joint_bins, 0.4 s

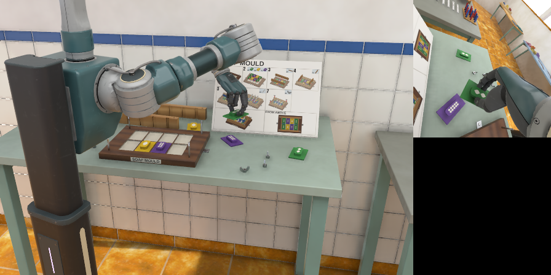R joints 107 29 -120 81 -87 106 -27, 566 -222 143, -2 -1 -100, -31 -95 2, 21, tips 15 27 125, 23 63 126, 6 64 125, -10 42 57, -22 41 51. Torso joints 701. Base. Camera -718 -756 669, 81 41 -42, 45 -89 -1

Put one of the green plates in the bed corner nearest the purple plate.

136 95 132 172 129 120 135 16 128 128 128 128 128 128 128 128 128 128 128 128 128 128 128 127 128 128 128
